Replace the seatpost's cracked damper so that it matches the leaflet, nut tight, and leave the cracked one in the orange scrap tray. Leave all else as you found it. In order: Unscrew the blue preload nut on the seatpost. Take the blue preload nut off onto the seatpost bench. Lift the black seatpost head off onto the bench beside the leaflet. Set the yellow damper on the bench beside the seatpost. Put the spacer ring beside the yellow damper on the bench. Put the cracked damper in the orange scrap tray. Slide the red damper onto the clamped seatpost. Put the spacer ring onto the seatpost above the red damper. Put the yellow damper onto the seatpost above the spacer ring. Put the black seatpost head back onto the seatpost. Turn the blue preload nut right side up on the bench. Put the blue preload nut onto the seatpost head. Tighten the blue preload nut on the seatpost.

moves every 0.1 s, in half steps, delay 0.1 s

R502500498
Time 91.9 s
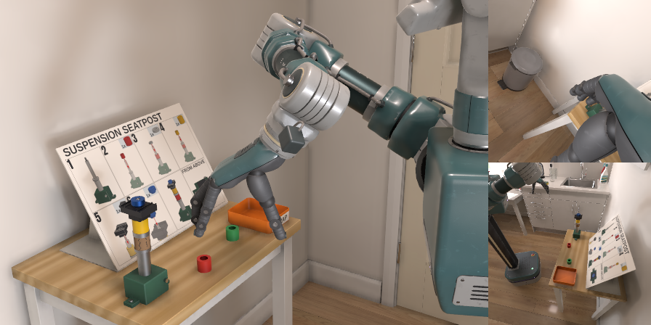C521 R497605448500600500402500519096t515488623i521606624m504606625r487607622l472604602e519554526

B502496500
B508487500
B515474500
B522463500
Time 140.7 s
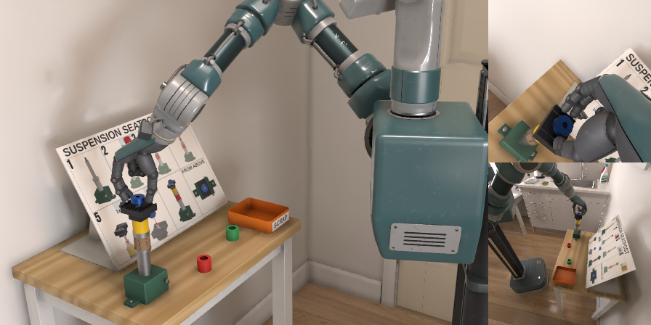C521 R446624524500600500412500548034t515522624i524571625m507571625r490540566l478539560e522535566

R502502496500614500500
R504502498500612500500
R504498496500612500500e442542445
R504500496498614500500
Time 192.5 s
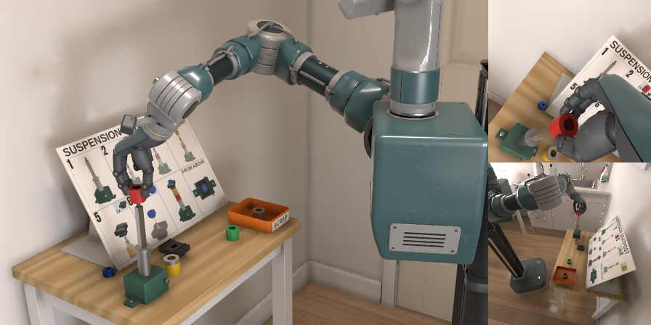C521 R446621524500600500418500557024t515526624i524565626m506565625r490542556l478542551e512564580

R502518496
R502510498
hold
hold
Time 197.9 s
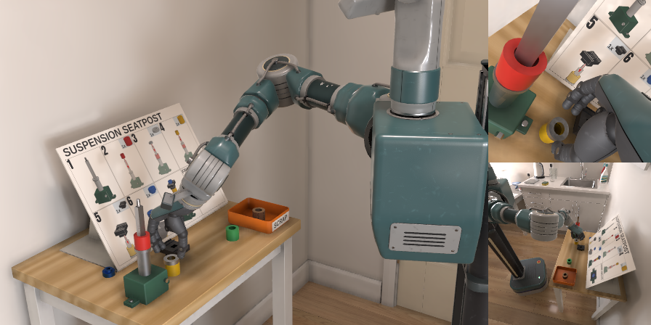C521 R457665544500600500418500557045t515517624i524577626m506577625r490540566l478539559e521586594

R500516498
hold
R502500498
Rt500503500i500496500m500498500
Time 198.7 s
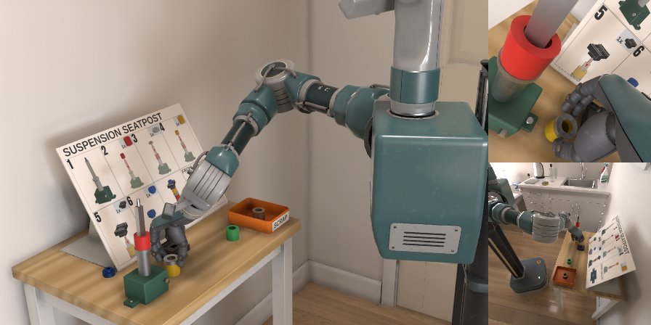C521 R457670544500600500418500558035t515521624i524571626m506572625r490540566l478539559e520589594

Ri500494500
Rt500499500m500495500
Ri500499499m500495500
Rm500495500
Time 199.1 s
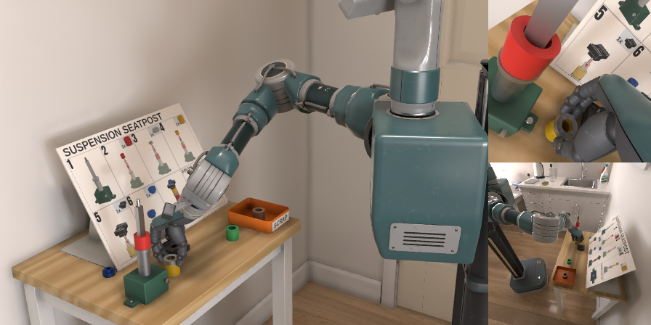C521 R457670544500600500418500558030t515522624i524566626m506567625r490540566l478539559e520589594

Rt500503500i499497500m501500500
Rt500509499i499495500m500499499r500500499l501500499
Rt500512498i499494499m500498498r500500497l501500497
R502492498m500496498
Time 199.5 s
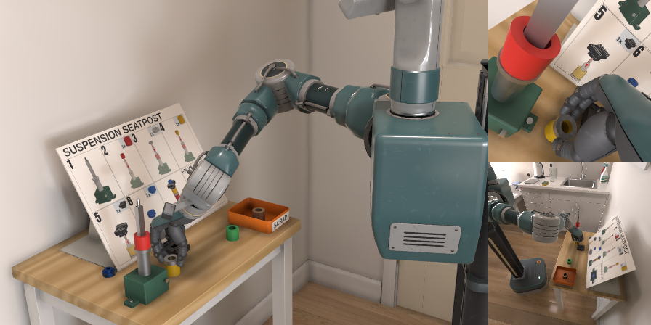C521 R457670544500600500418500558029t515521625i524564626m507566625r490540566l479539559e520589594

R500466498t501511498i499493498m500495498r500500497l501500497e506478502
R500434498r500500497e512460505
R500406496l500500498
R502392496t502512498r500500497l500500498
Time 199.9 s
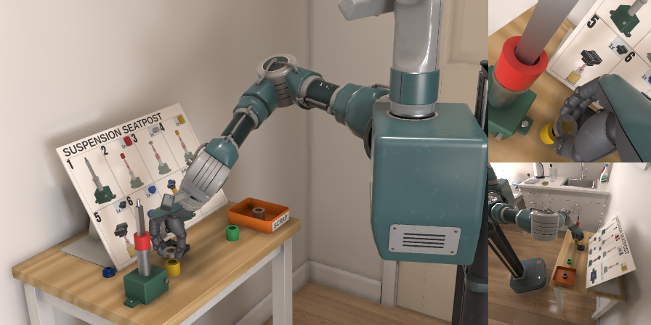C521 R456663544500600500418500557027t515523624i524564626m507566625r490540562l479539556e521584594

R500388498l500500498
R498388496m499495499r500501497l500501498e520450503
R495390486t502513497i499493498m499494499l500501498e508448492
R487394473i499492498e495450482
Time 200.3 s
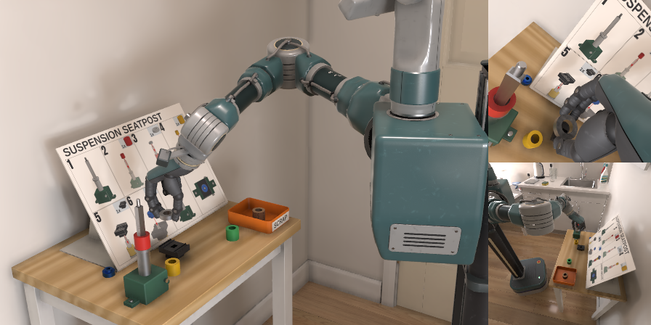C521 R456640544500600500418500557027t515523625i524564626m506565625r490540558l479540553e526574595

R476410451r500501499l500501499e474452465
R465426434m500494498
R461450426t501514497r500501499l500501499
R463474430r499502499
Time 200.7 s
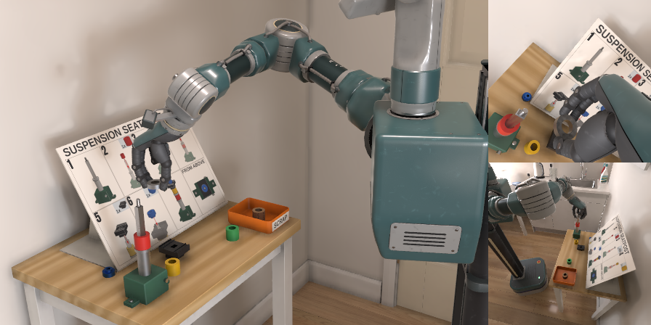C521 R452620535500600500418500557027t515523624i524564626m506565626r490541557l478541551e521564588

R476504451
R489524473500500502500
R498522490
hold
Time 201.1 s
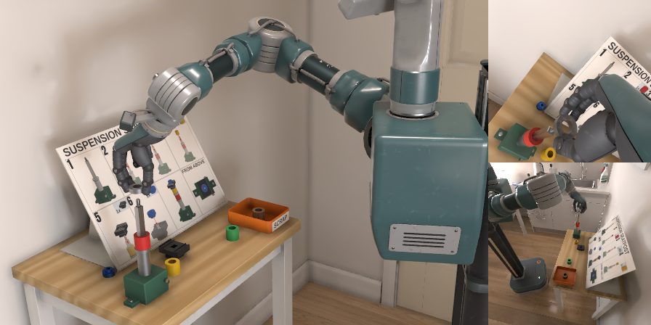C521 R446620524500600500418500557027t515523624i524564626m506565626r490543556l478542551e512563580

hold
hold
R500510498
R500518498
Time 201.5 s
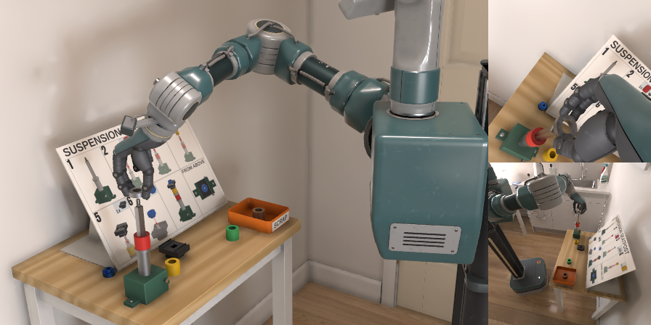C521 R446621524500600500418500557027t515523624i524564626m506565626r490543556l478542551e512564580

R500524498
R502524498e496506498
R502522498
R502518498
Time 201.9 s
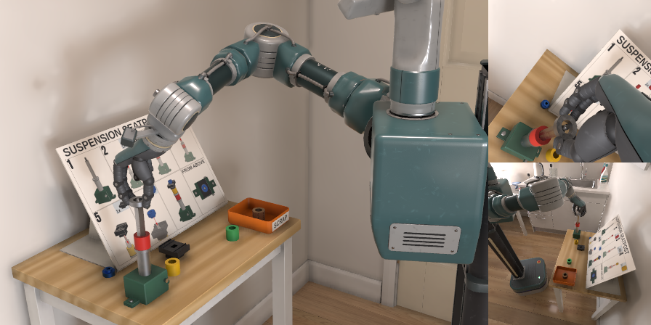C521 R446626524500600500418500557027t515523624i524564626m506565626r490543556l478542551e511565579

hold
hold
hold
R502520496
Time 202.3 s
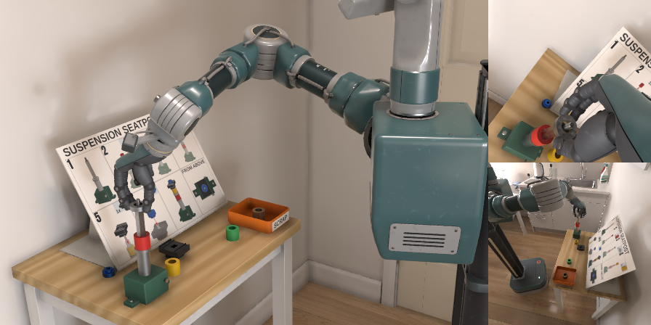C521 R446628524500600500418500557027t515523624i524564626m506565626r490543556l478542551e511566580

R502544496
R500558498
R500556498
R502544498e492518498
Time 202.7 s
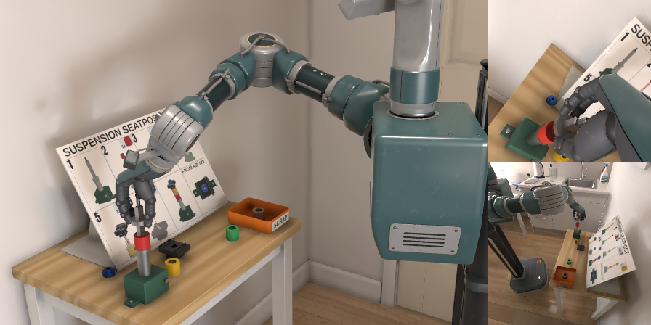C521 R446637524500600500418500557027t515523624i524564626m506565626r490543556l478542551e509570580

R502530498t501511498i499494498m500495498
R502514498t500504499i500498499m500498499
Rt500499500i500501500m500501500
Rt500499500i500502500m500502500
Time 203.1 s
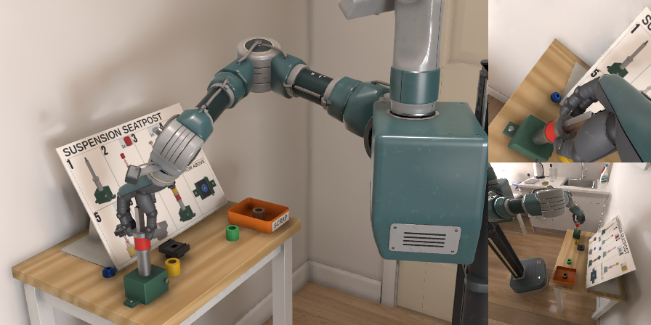C521 R446643524500600500418500557028t515522624i524564625m506565625r490543556l478542551e508573579

R502502498t500499500i500502500m500502500
Rt500498500i500502500m500502500
Rt500495500i500507500m500507500r500499501l500499501
Rt500495500i500510500m500508500r500499502
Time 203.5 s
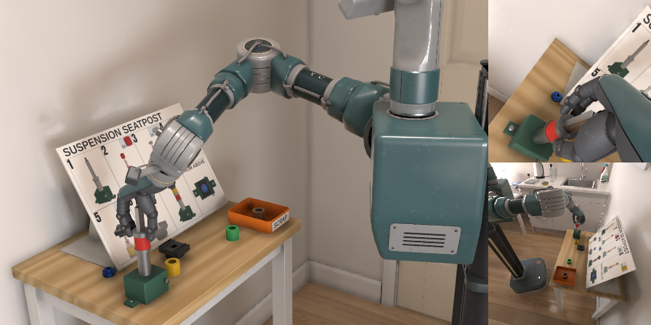C521 R446643524500600500418500557033t515520624i524567626m506568625r490543556l478542551e508573579

Rt500498500i500507500r500498506l501498505
Rt500501500r500499504l501499503
Rl501499506
Rr500500502
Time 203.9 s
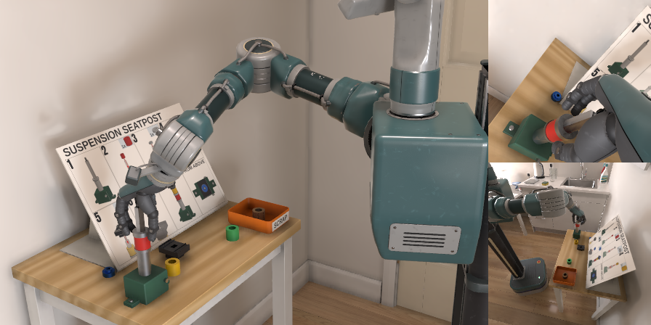C521 R446643524500600500418500557043t515517624i524575626m506575625r490541561l478540555e508573579

Rt500501500
Rr500500502l500500502
Rr500500502
R502494498r500500502
R502470498r500500502
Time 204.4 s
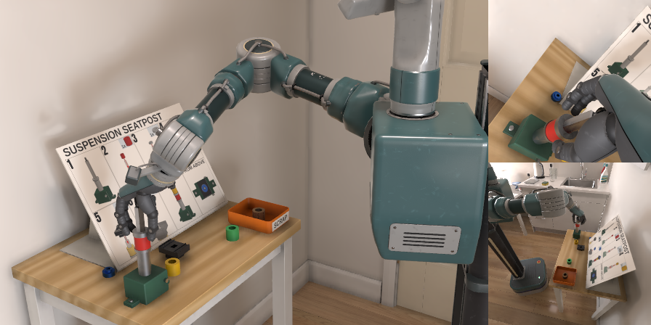C521 R446643524500600500418500557042t515518624i524575626m506576625r490541564l478539559e508573579

R500442498
R500424496
R502416498e514460499
R502418498e516458499
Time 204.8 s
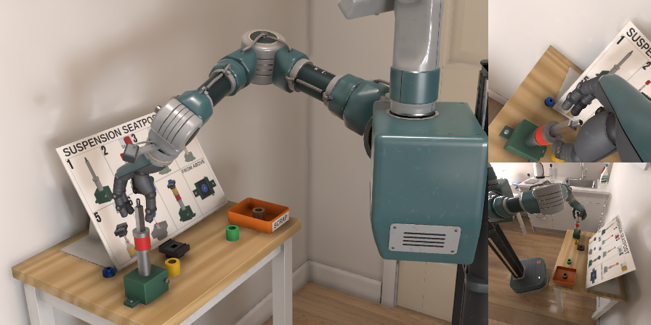C521 R446631524500600500418500557042t515518624i524575626m506576625r490541566l478539560e510569580

R502426500t500499500i500501500m500501500
R506460506
R511496515
R519538527
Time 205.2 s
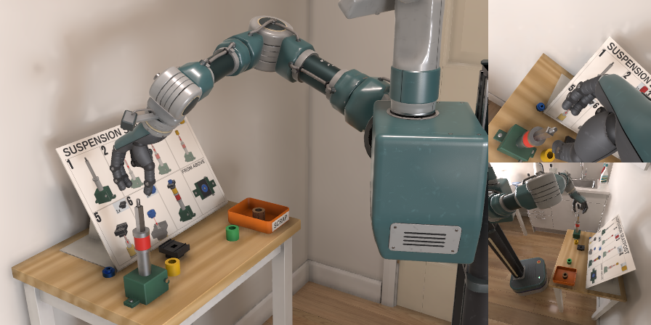C521 R446619525500600500418500557043t515518624i524576626m506576625r490541566l478539560e513562580

R524568537
R526586541e522538537
R528590541
R528590541
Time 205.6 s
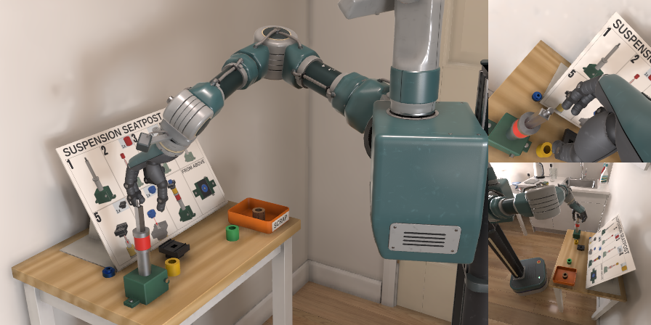C521 R451634534500600500418500557044t515517624i524576626m506576625r490541566l478539560e517568587

R528590541
R524594535
R519594525e507544514
R511580515e500534506
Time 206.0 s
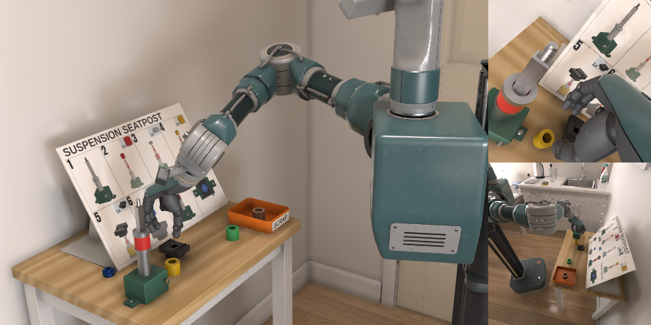C521 R456653542500600500418500557044t515517624i524576626m506576625r490541566l478539560e522579593

R506560504
R504534500
R502510498
hold
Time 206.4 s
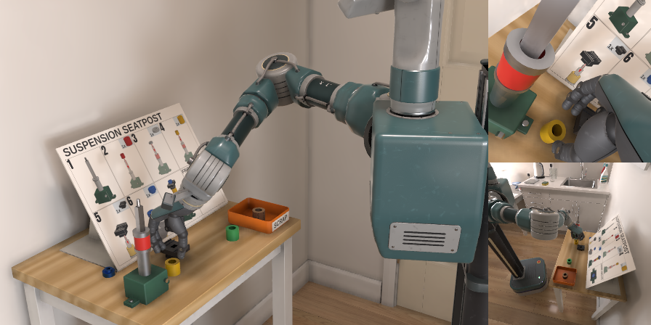C521 R457665544500600500418500557044t515517624i524576626m506576625r490541566l478539560e521585594

hold
hold
R502518498
R502536498502498498500
R502544498
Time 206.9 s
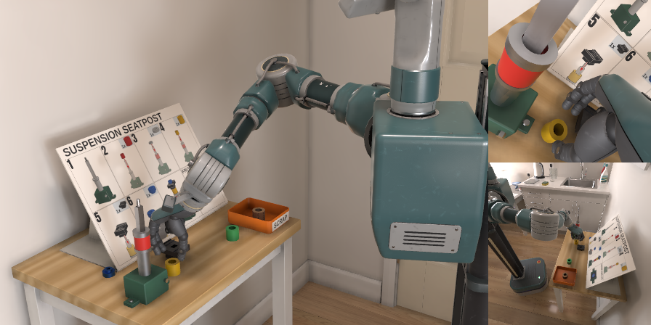C521 R457667544500600500418500557044t515517624i524576626m506576625r490541566l478539560e521586594

R502538500500500500500
R502522500
R502506498
hold
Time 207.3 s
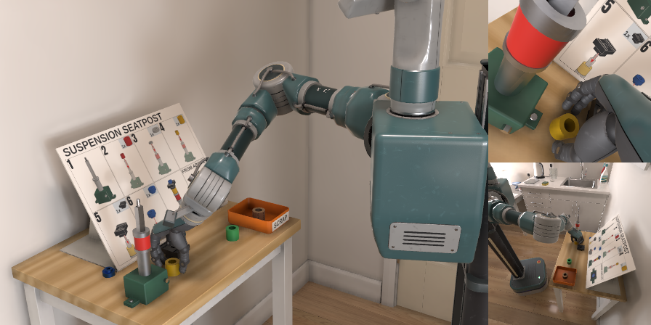C521 R457673544500600500418500557044t515517624i524576626m506576625r490541566l478539560e519590593

Rt500503500i500496500m500497500
Rt500505500i500494500m500495500
Rt500505500i500494500m500495500
Rt500505500i500494500m500495500
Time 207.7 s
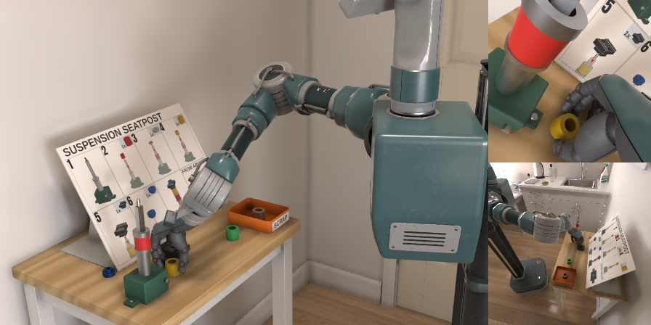C521 R457673544500600500418500557036t515521624i524571626m506573625r490541566l478539560e519590593

Rt500504500i500494500m500495500
Rt500504500i500494500m500495500
Rt500505500i500494500m500495500
Rt500500499i499499500m500497500
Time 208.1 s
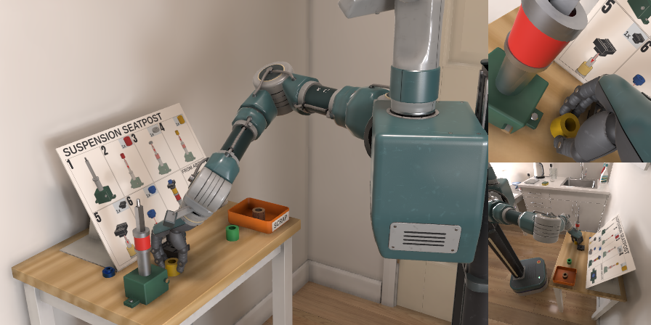C521 R457673544500600500418500557027t515524625i524565626m506567626r490541566l478539560e519590593

Rt501506499i499497499m500498499
Rt501512497i499495498m500496498r500500498l501500497
R502494498t501515497i499493498m500495498r500500497e500490500
R502468498m500495498
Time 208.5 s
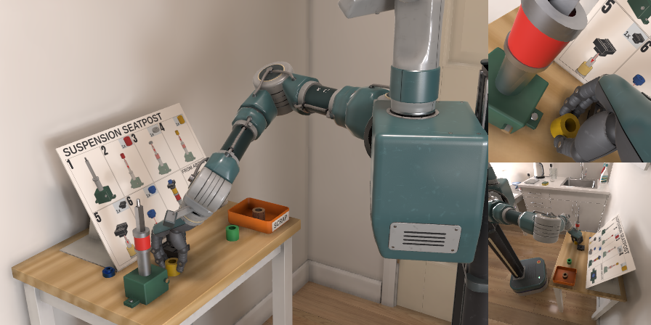C521 R457673544500600500418500557025t515525624i524564626m506566625r490541564l479539558e519590593

R500438498t501514497i499492498m500494498r500500497l501500497
R500412498r500500497
R500400498e522450509
R500396496r500501497l500500498e522448507
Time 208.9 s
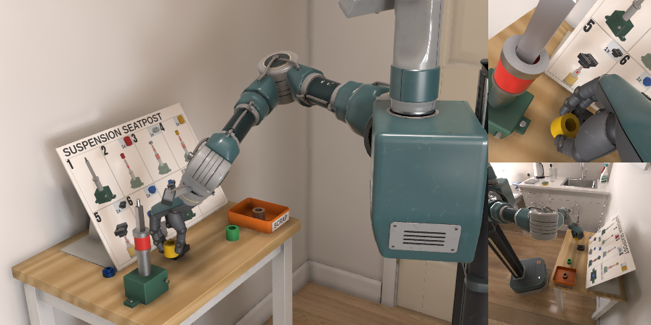C521 R457659544500600500418500557024t515526624i524564626m506566625r490540561l479539555e522584594

R500396498e522452505
R498394496r500501497l500501498e520454503
R496396492e516456499
R493398482e505456488
